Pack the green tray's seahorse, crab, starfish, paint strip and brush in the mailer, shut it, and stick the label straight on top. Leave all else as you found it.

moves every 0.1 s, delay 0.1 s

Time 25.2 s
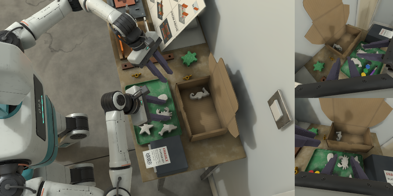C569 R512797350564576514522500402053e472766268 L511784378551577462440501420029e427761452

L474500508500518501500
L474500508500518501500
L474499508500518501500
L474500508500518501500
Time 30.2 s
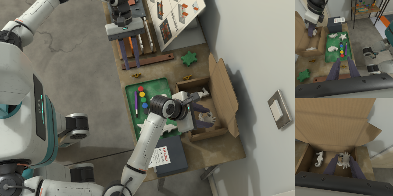C569 R551797340564576509513500401045e473764270 L482784388515578439403500476029e412764462

R499525500
R500516500
R500510500500500500510
R500505500500500500507
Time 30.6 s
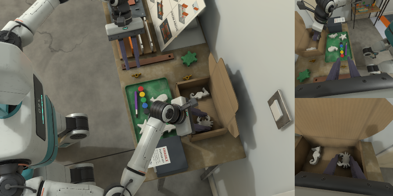C569 R551806340565576509513500401045e472768269 L482784388515578439403500476029e412764462

hold
hold
hold
hold
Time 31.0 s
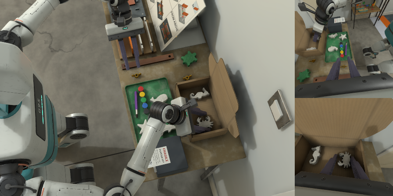C569 R551807340565576509514500401052e472768269 L482784388516578439403500476029e412764462

hold
hold
R500488499
R500472499
R500456500
